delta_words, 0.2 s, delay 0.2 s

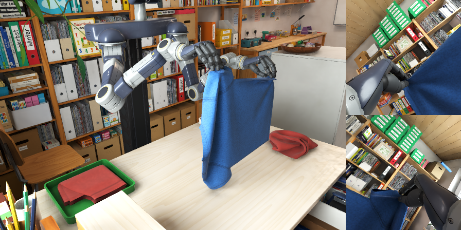R 139 193 863, 52 61 -60, 40 -79 -46, 0, tips 15 39 126, 22 52 126, 4 50 127, -13 47 121, -28 49 109. L 393 294 1084, 52 61 -60, -41 79 46, 0, tips 16 -39 125, 22 -53 126, 5 -51 126, -12 -47 122, -28 -49 109. Base. Camera 717, -2 38 92, 100 5 0

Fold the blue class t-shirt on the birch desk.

R left 25 down 25 away 29 tipaway 2 tipleft 2t504537481i497480491m501488493r500500500l500500500 L left 25 down 24 away 29 tipaway 2 tipleft 1t504466482i497521490m500511494r500500500l500499500 B500500500
